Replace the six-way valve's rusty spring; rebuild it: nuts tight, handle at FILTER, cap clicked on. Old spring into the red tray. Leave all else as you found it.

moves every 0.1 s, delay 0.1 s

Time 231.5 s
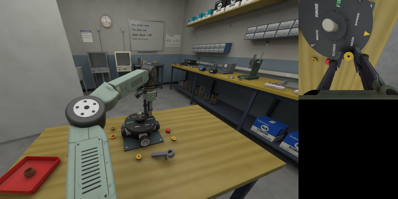C525 R499586391500600500454500589029e456542313

R501500500499548500500
R501500500499557500500
R501500499500559500494
R501500499500559499500
R500500499500560499500
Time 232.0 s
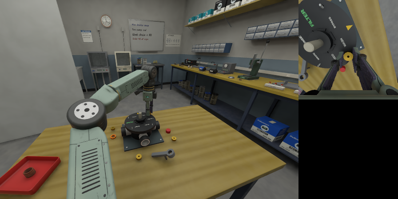C525 R499586391500600500529500596024e455545315

R500500499500559500500
R500500499500560500500
R500500499499559500500
R500500499499559500500
R500500499500559500500
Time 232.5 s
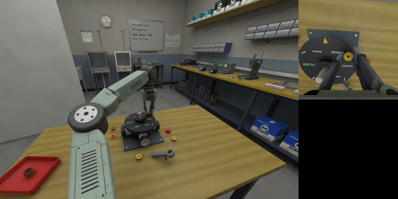C525 R499586391500600500597500523023e454549316

R500500499500559500500
R499500499499559500500
R499500499500559500500
R499500499500560500500
R499500499500560500500
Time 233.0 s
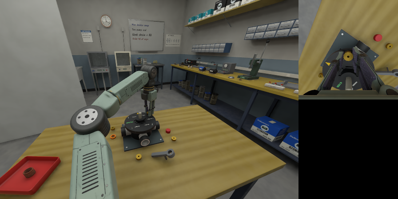C525 R499586391500600500569500428023e454553318

R499500500500559501500
R499500500500559501500
R499500500500559500500
R499500500500559500500e500497499
R499500500500558500500
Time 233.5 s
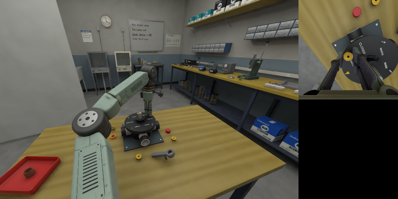C525 R499586391500600500472500404023e454555319

R499499500500559500500
R499499500500560500500
R500500501500558500500
R500499501500549500500
R500499501501539500500
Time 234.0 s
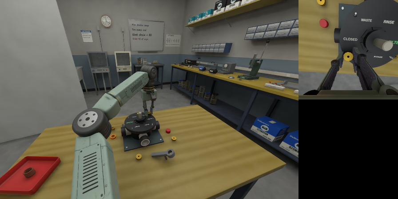C525 R499586391500600500403500474023e454556319

R500499501501523500500
hold
hold
R500499501500500500500
hold
hold
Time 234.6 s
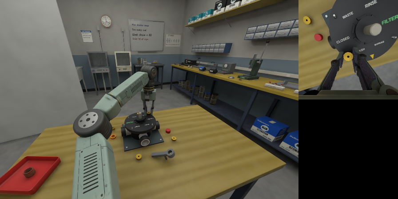C525 R499586391500600499401500512023e454557319

R500500500500500500500
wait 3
R500500500500494500511
R500499501501485500500
R501499501501468500500
R501500500500452500500
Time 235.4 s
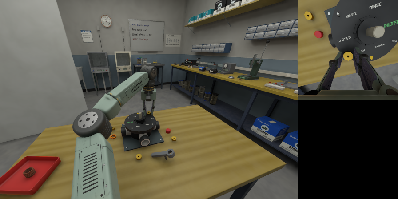C525 R499586391500600500400500497034e454556319

R500500500500444500500
R499500500500442500500
R500500500500442500500
R500500500500440500500
R500500501500441500500
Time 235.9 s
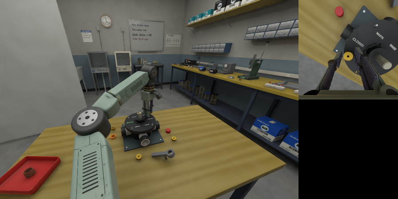C525 R499586391500600500448500415035e454554318

R499500500500441500500
R499500500500442500500
R500500500500441500500
R500500500500442500500
R500500500500441500500
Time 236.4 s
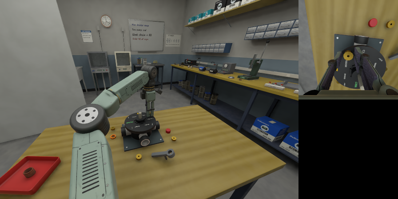C525 R499586391500600500547500412035e454551317

R499500500500441500500
R499499500500441500500
R500499500501442500500
R500500499501441500500
R500500499500441500500
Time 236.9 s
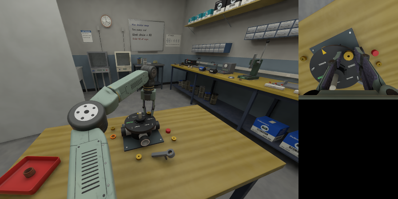C525 R499586391500600500600500496035e454547316

R500500500500442500500
R501500500500442500500
R501500500500442500500e501498500
R500500500500441500500e500503502
R500500500500442500500
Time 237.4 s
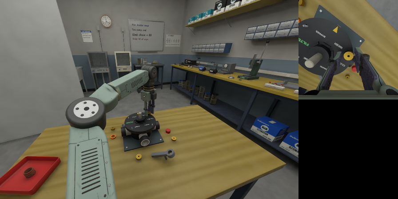C525 R499586391500600500554500584035e455543314

R500500500500441500500e500502501
R501500500500443500500
R501501500500451500500
R500500500500462500484
R500499500500483500500
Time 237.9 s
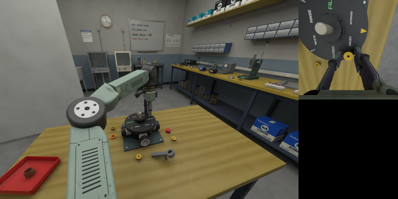C525 R499586391500600500469500595035e456543314

R499500500500505500500
R500500500500530500500
R499500500500548500500
R499500500500557500500
R499500500500558500494
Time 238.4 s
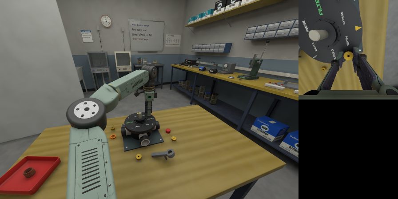C525 R499586391500600500499500600024e455544314

R499500500500559500500
R499500500500559500500
R500500500500559500500
R500500500500558500500
R500500500500558500500
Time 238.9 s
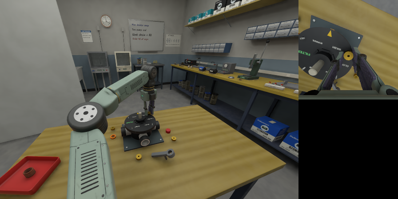C525 R499586391500600500586500551024e454548316

R500500500500559500500
R500500500500558500500
R500500500500559500500
R500500500500559500500
R500500500500559500500
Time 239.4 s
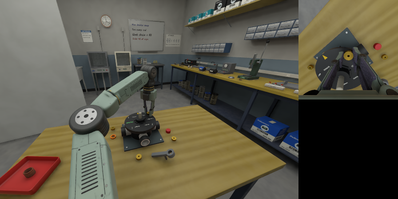C525 R499586391500600500592500462024e453552317

R500500500500559500500
R501500500500558500500
R501500500500558500500
R501500500500558500500
R501500500500559500500e501499500
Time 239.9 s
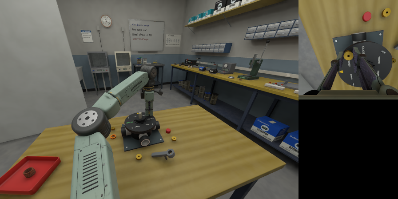C525 R499586391500600500513500401024e454555319

R501500499500559500500
R500500499500559500500
R500500499500558500500
R500500499500559500500
R500500499500557500500
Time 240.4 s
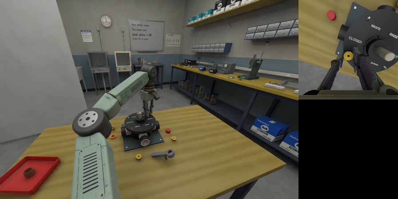C525 R499586391500600500415500447024e454555319

R500500499500549500500
R500500499500540500500
R500500499500522500500
R500500499500509500500
hold
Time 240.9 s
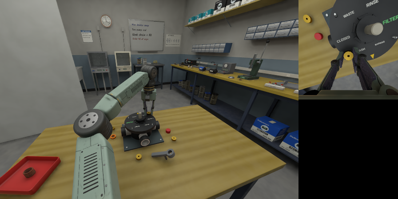C525 R499586391500600500401500511024e454557319

hold
R500500499500494500511e499493497
R500500499500486500500e499488495
R500500500500468500500
R499500501500452500500
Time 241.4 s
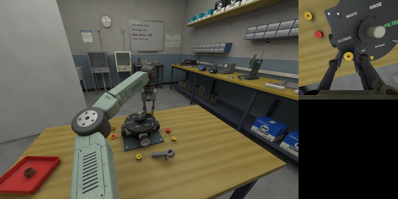C525 R499586391500600500400500498035e454555319

R499500501500444500500
R500499500500441500500
R500500500500440500500
R500500500500442500500
R499500500500441500500
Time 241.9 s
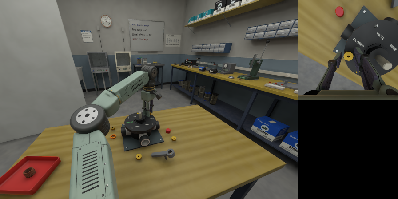C525 R499586391500600500439500421035e454551317

R500500500500440500500
R499500500500441500500
R500500500500441500500
R499500500500441500500
R500500500500442500500
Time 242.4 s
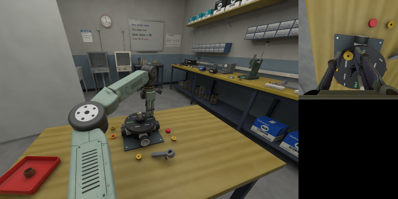C525 R499586391500600500548500412035e455548316

R499500500500442500500
R500499500500442500500
R500500500500441500500
R501500499500441500500
R500500499500441500500e499498499
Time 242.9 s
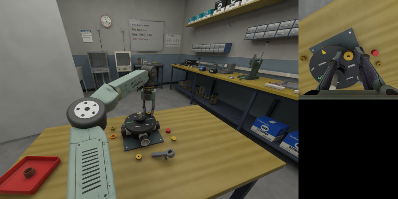C525 R499586391500600500600500496035e455544314

R500500500500441500500e498504502
R500500500500442500500e498505502
R500500500500443500500
R500500500500441501500e501500500
R500500500500442500500e500501501
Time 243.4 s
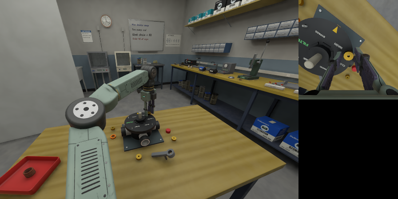C525 R499586391500600500554500584035e455544314

R501501500500442500500
R500500500500442500500
R501499499500450500500
R500499500500462500484
R500500500500483500500
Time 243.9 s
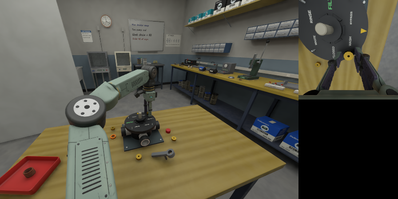C525 R499586391500600500463500593035e456541313

R500500500500505500500
R500500500500530500500
R500500500500547500500
R500500500500556500500
R500500500500559500493
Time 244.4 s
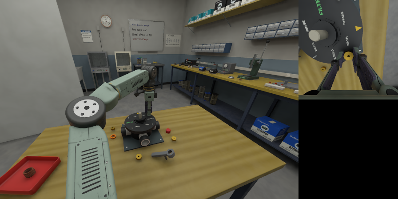C525 R499586391500600500498500600024e455542313

R500500500500560500504
R500500500500558500500
R500500500500559500500
R500500500500559500500
R500500500499559500500
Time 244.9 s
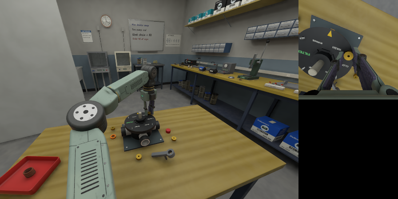C525 R499586391500600500586500551024e454547315

R500500500499559500500
R500500500500559500500
R500500500500558500500
R500500500500559500500
R500500500500558500500
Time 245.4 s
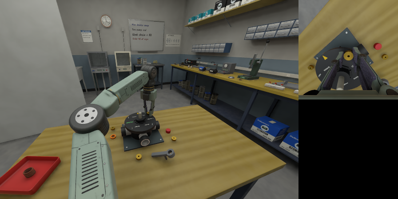C525 R499586391500600500588500452024e454551317

R500500500500559500500
R500500500500558500500
R500500499500559500500
R500500499500559500500
R500500499500558500500
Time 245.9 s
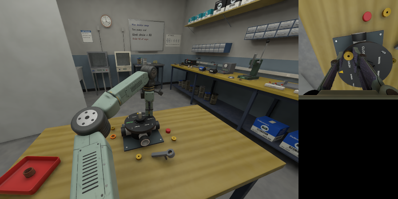C525 R499586391500600500513500401024e454554318

R500500499500559500500
R500500499500559500500e500499500
R500500499500558500500
R500500499500559500500
R500500499500557500500
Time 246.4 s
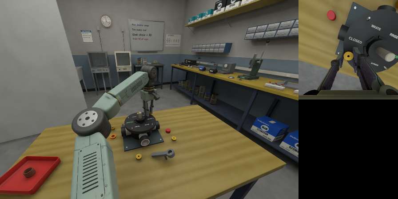C525 R499586391500600500415500447024e454555319

R500500499500549500500
R500500500500538500500
R500500500500523500500
R500500500500509500500
hold
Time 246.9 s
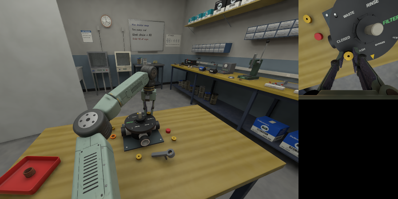C525 R499586391500600500401500511024e454557319

hold
R500500500500494500511
R500500500500486500500
R500500500500470500500
R500500500500456500500
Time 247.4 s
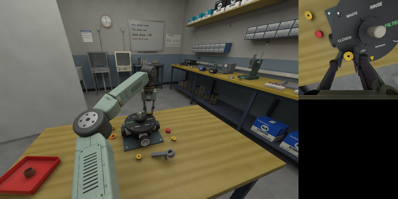C525 R499586391500600500400500498033e454556319

R499500500500447500500
R499500500500446500500
R500500500500445500500
R500500500500446500500
R500500500500446500500
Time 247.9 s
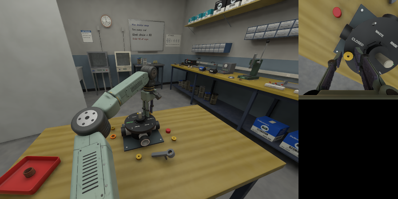C525 R499586391500600500434500425035e454554318

R500500500500446500500
R499500501500445500500
R499500500500446500500
R500500500500447500500
R500500500500446500500
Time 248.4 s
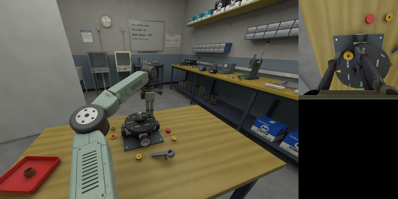C525 R499586391500600500524500403035e454551317

R500500500500445500500
R499500500500446500500
R500499500500446500500
R500500500500446500500
R500500499500445500500
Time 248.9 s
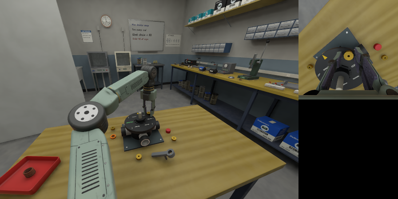C525 R499586391500600500596500473035e454548316

R500500499500446500500
R500499500500445500500
R500500500500445500500
R501500500500446500500e500498499
R500500500500447500500
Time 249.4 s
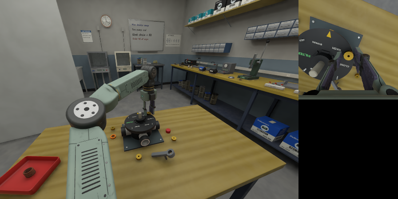C525 R499586391500600500577500564035e455544314

R501501500500447500500e500501501
R500500500500446500500e499502501
R500500500500453500500
R500500500500463500479
R500500500500483500500
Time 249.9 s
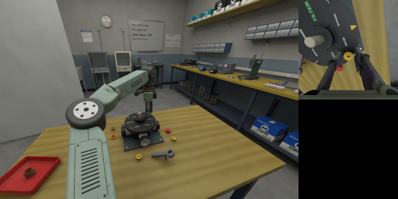C525 R499587391500600500499500600035e455544314

R500500500500505500500
R500500500500529500500
R500500500500547500500
R500500500500556500500
R500500500500558500500
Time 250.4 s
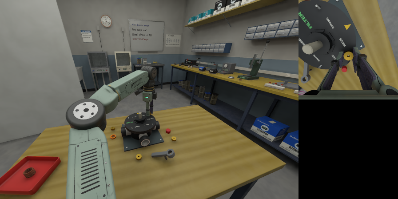C525 R499587391500600500535500594024e455545315

R500500500500558500500
R500500500500557500500
R500500500500557500500
R500500500500558500500
R500500500500559500500
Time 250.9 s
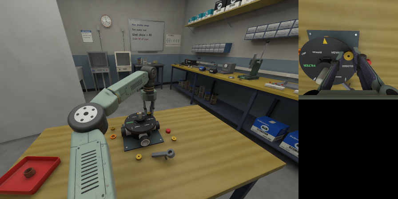C525 R499587391500600500598500519024e454549316

R500500500500558500500
R500500500500558500500
R500500500500557500500
R500500500500557500500
R500500500500558500500
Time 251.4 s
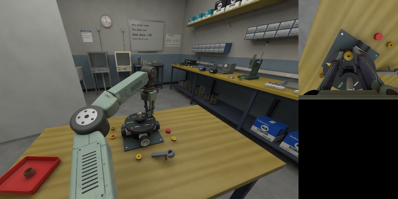C525 R499587391500600500568500427023e454552318

R500500500500558500500
R500500500500557500500
R500500499500559500500
R500500499500558500500
R500500499500557500500e500499500
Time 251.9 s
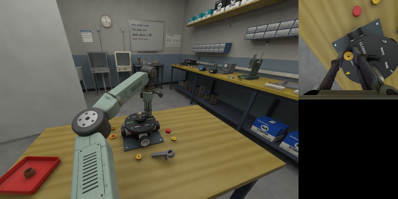C525 R499587391500600500472500404023e454555319

R500500499500557500500
R500500499500548500500
R500500499500539500500
R500500499500530500500
R500500500500522500500
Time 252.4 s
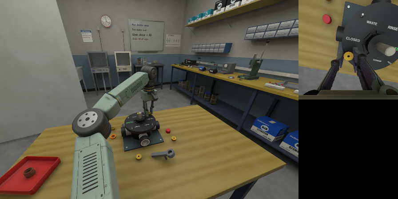C525 R499587391500600500410500457024e454556319

R500500500500513500500
hold
hold
R500500501500501500515
hold
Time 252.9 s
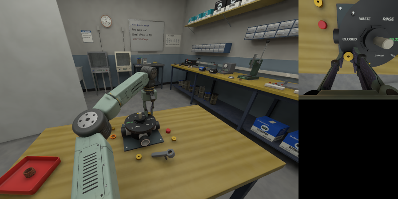C525 R499587391500600500404500471023e454556319

hold
R500500500
hold
hold
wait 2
R500490500
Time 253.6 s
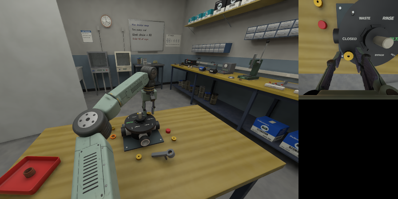C525 R499587391500600500404500472039e454556319

R500479499500498500500
R499467492500487500500
R497461483500475500500
R493462470500464500500
R491471459500459500500
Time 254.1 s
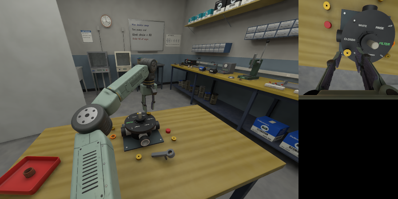C525 R499575388500600500411500455039e455550317

R489483452499457500500e467482469
R489490449499456500500
R489496447499456500500
R489501446499455500500
R489509448499456499500
